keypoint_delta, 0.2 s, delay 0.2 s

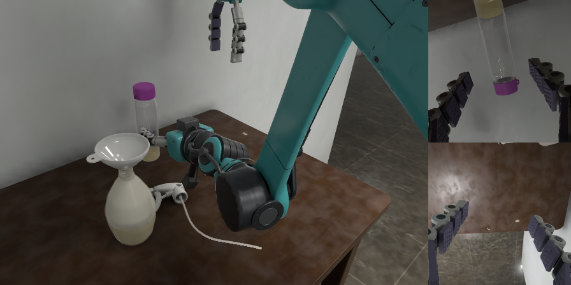R 32 211 739, 0 100 0, -47 0 89, 84. L -103 374 660, -50 26 82, -85 0 -52, 80. Camera 524, 2 52 85, 100 -3 0

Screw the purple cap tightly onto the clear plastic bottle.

done
